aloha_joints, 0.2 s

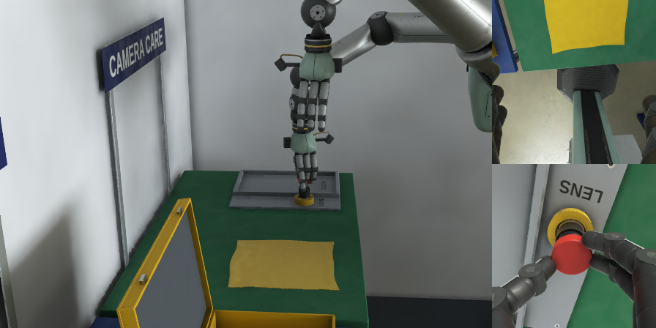R joints 87 35 -114 78 -64 3 15, 580 -265 91, -1 1 -100, -49 87 1, 29, tips 0 -25 144, 23 16 146, 0 22 146, -23 79 145. L joints 137 32 -120 117 -69 33 -99, 460 153 401, 0 0 -100, 0 -100 0, 126, tips 0 76 145, 23 -74 147, 0 -74 147, -23 -74 147. Torso joints 837. Base. Camera 193 1608 792, 27 -91 -32, -96 -28 -2
[2.390, 0.550, -2.100, 2.048, -1.205, 0.577, -1.722, 1.00, 0.000, 0.076, 0.145, 0.023, -0.074, 0.147, 0.000, -0.074, 0.147, -0.023, -0.074, 0.147, 1.521, 0.616, -1.989, 1.367, -1.124, 0.058, 0.260, 0.23, 0.000, -0.025, 0.144, 0.023, 0.016, 0.146, 0.000, 0.022, 0.146, -0.023, 0.079, 0.145, 0.837, 0.000, 0.000, 0.000]

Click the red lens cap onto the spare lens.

[2.390, 0.550, -2.100, 2.048, -1.205, 0.576, -1.722, 1.00, 0.000, 0.076, 0.145, 0.023, -0.074, 0.147, 0.000, -0.074, 0.147, -0.023, -0.074, 0.147, 1.517, 0.618, -1.991, 1.365, -1.120, 0.058, 0.255, 0.11, 0.000, 0.000, 0.134, 0.023, -0.003, 0.138, 0.000, -0.002, 0.136, -0.023, 0.078, 0.145, 0.837, 0.000, 0.000, 0.000]
